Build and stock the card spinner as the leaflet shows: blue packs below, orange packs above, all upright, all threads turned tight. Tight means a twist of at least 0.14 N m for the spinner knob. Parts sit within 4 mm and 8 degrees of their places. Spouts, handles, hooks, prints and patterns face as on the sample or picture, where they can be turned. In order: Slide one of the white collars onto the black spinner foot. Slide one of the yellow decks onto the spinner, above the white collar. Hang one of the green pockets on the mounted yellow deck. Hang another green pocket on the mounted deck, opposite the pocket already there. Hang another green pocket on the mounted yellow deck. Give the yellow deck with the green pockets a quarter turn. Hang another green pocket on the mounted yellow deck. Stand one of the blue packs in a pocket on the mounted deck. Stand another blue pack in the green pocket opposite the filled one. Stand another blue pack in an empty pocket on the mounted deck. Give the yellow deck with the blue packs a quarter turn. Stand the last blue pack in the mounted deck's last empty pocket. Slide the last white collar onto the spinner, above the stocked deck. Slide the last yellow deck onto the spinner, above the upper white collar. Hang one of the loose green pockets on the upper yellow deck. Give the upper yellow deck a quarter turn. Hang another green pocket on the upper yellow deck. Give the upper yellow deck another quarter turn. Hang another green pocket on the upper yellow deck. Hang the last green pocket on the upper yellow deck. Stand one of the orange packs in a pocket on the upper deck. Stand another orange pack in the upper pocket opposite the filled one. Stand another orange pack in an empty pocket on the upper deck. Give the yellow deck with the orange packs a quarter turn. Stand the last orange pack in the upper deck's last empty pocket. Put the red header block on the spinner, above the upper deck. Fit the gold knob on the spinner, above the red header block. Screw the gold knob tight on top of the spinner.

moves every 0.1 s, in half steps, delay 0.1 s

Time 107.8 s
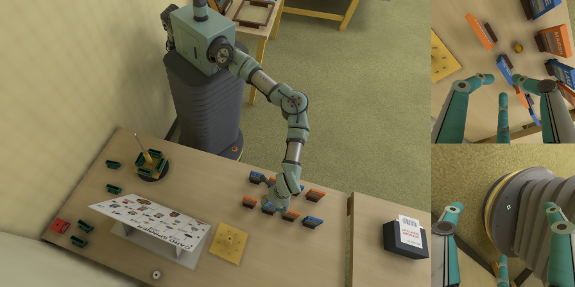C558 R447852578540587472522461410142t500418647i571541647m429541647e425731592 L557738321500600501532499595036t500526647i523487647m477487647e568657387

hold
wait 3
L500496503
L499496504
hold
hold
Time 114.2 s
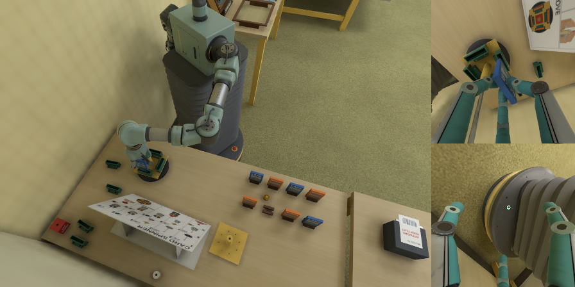C558 R446852578540587472522461410142t500418647i571541647m429541647e425731592 L408725368485599505472501404012t500516646i511493645m488493645e488671371

L501518501
L503508500
hold
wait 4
L504498499
hold
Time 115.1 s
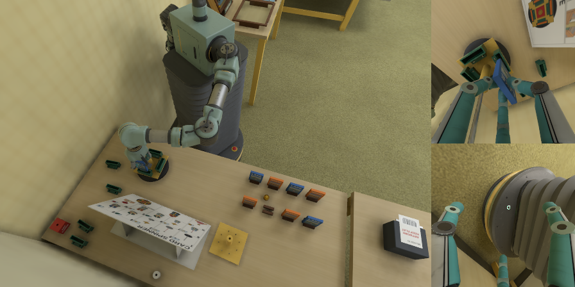C558 R446852578540587472522461410142t500418647i571541647m429541647e425731592 L408728368484599505472501404012t500516646i511493645m488493645e488672371

hold
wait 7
L504500501500502500500
L507504499
L510506499500504503500
L511508497
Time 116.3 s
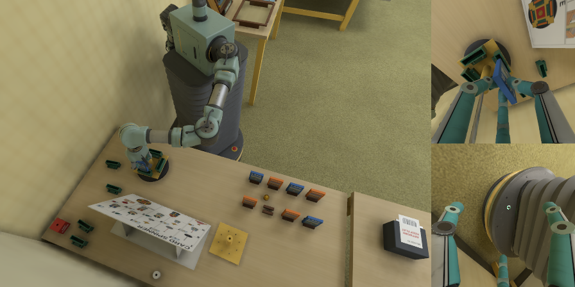C558 R446852578540587472522461410142t500418647i571541647m429541647e425731592 L409729368485599506471501404012t500516646i511493645m488493645e489673371

L509508497
L507510499
L503510500
L501508501
L503506500
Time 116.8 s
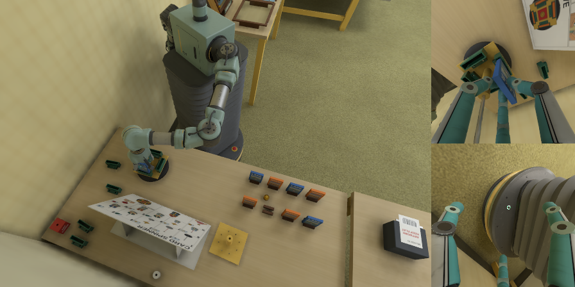C558 R446852578540587472522461410142t500418647i571541647m429541647e425731592 L410731367483598506470501405012t500516646i511493645m488493645e490674371

L503506500
L506506500
L504506501500498497500
L500506503499496496500
L497508503497498494500
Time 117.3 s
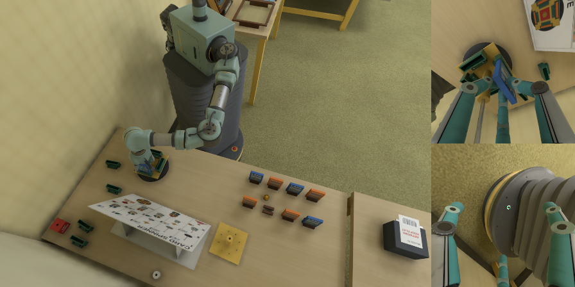C558 R446852578540587472522461410142t500418647i571541647m429541647e425731592 L411733367484599506470501405012t500516646i511493645m488493645e490675371

L494508503497500494500
L494508503499500493500
L494508503499500493500
L494510503497502491500
L497508503496502493500
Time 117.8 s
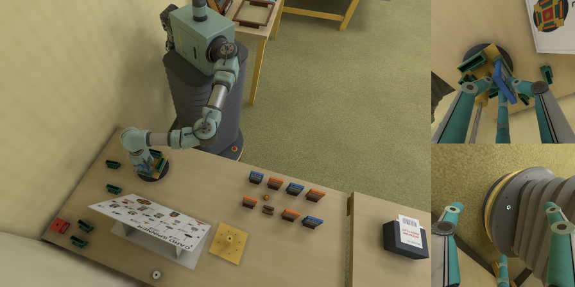C558 R446852578540587472522461410142t500418647i571541647m429541647e425731592 L409736368490599504471501404012t500516646i511493645m488493645e485675373

L496508504497502491500
L497510503497500491500
L496510501497502491500
L497510503496502493500
L499506501
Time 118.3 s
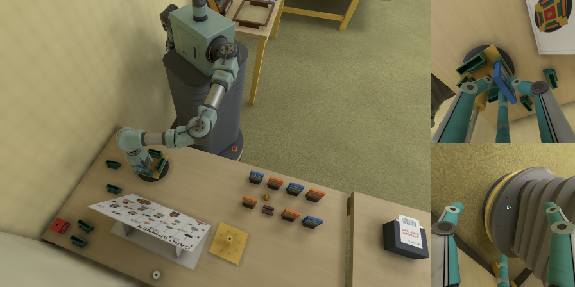C558 R446852578540587472522461410142t500418647i571541647m429541647e425731592 L408739368496600502470501405012t500516646i511493645m488493645e481675374

L500500503499500499500
L501498501
hold
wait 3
L501500501
hold
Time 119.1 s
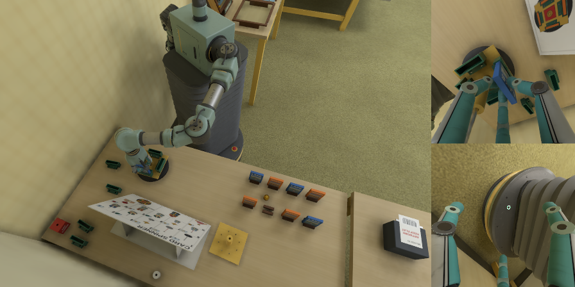C558 R446852578540587472522461410142t500418647i571541647m429541647e425731592 L408739368498600501469500405012t500516646i511493645m488493645e479675375

hold
Lt500496498i500502500m500503499
L503498500t500500501i500499500m500500501
Lt500501500i501499500m498499500
Lt500502500i503499500m497499500
Lt500504499i504498500m496498500
Lt500506500i507497501m493497501
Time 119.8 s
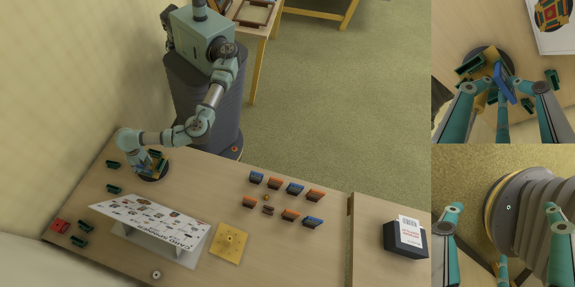C558 R446852578540587472522461410142t500418647i571541647m429541647e425731592 L408740368498600501469500405017t500519646i513492645m486491645e479675375

Li507497501m494497501
hold
Lm497499501
Li502499501
hold
L503496500
hold
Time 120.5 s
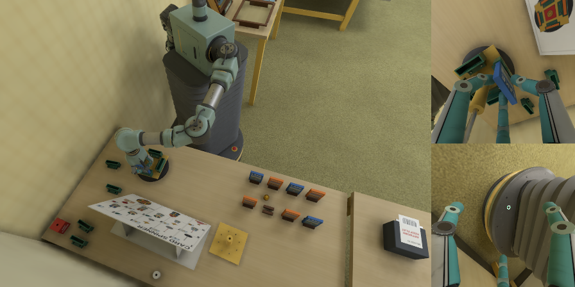C558 R446852578540587472522461410142t500418647i571541647m429541647e425731592 L408739368498600501469500405031t500524647i521488647m480489647e479675375

hold
L501476501t500502500i502499500m498498500
L504454501500498500500
L517438497500492500500
L538438491501482499500
L574446481501464499500
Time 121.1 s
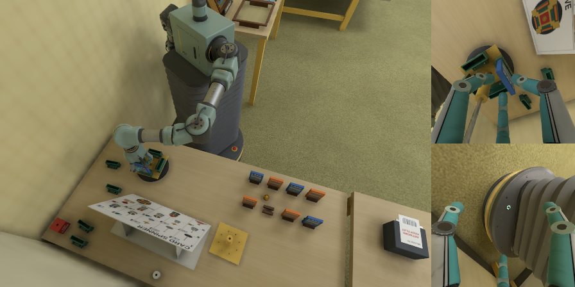C558 R446852578540587472522461410142t500418647i571541647m429541647e425731592 L410731368498600501474500403035t500526647i522487647m478487647e482670373

L607454472501448499500
L629462467501436499500
L636466465501432499500
L636472468501430499500
L635478470501430499500
